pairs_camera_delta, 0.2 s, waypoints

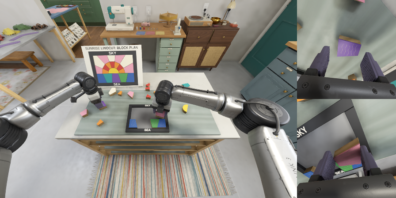R 70 71 579, 0 62 79, 96 23 -18, 54. L -315 16 632, 0 62 78, -43 -71 56, 67. Base. Head 0 52. Camera 1318, 0 -62 -78

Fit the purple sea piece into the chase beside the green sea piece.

R: rotation rx=+0.3 ry=-9.8 rz=-12.5 grip=-6 | L: position x=-6 y=-1 z=+4 rotation rx=+0.4 ry=-1.5 rz=-1.1 | base forward=+0 left=+0 turn_left=+0.0 | head pan=+0.2 tilt=+0.0
